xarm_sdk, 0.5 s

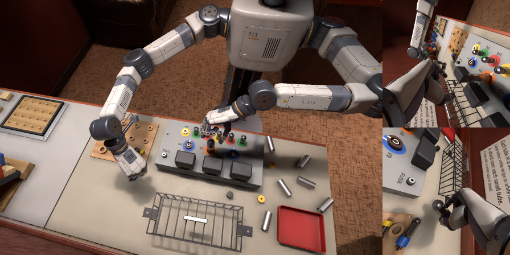R 682 -384 120, 18 -20 -96, 39 91 -12, 15, tips 15 26 124, 16 67 125, 7 45 63, -10 41 57, -22 41 51. L 537 -126 225, 54 -10 -83, 11 99 -4, 31, tips 15 -15 124, 15 -79 125, 6 -44 74, -10 -40 66, -21 -39 60. Base. Camera 837 -103 854, -45 -14 -88, -23 97 -4
right.set_servo_cartesian([682.0, -383.8, 120.1, -173.1, 13.8, 158.6])
right.set_gripper_position(132)
right.move_thumb(15.0, 25.7, 124.1)
right.move_index(15.9, 66.6, 125.1)
right.move_middle(6.5, 44.8, 63.4)
right.move_ring(-10.2, 41.2, 56.6)
right.move_little(-21.7, 41.2, 51.4)
left.set_servo_cartesian([536.5, -125.8, 224.9, -176.9, 33.3, 175.6])
left.set_gripper_position(275)
left.move_thumb(14.9, -15.0, 123.8)
left.move_index(15.3, -78.6, 125.1)
left.move_middle(6.2, -43.5, 74.2)
left.move_ring(-9.9, -40.2, 66.2)
left.move_little(-21.1, -39.3, 59.9)
base.move(0.0, 0.0, 0.0)

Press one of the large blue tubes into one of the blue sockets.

right.set_servo_cartesian([649.9, -251.5, 184.9, -177.8, -4.3, 158.7])
right.set_gripper_position(0)
right.move_thumb(15.3, 36.0, 122.0)
right.move_index(16.3, 56.3, 123.1)
right.move_middle(6.6, 44.8, 62.4)
right.move_ring(-10.2, 43.2, 55.6)
right.move_little(-21.2, 40.8, 51.1)
left.set_servo_cartesian([560.7, -121.2, 280.4, -179.5, 53.3, 161.8])
left.set_gripper_position(276)
left.move_thumb(14.3, -14.4, 123.9)
left.move_index(15.3, -78.5, 125.1)
left.move_middle(6.2, -43.5, 74.4)
left.move_ring(-9.9, -40.6, 65.4)
left.move_little(-20.9, -39.3, 60.0)
base.move(-0.2, 0.0, 0.0)
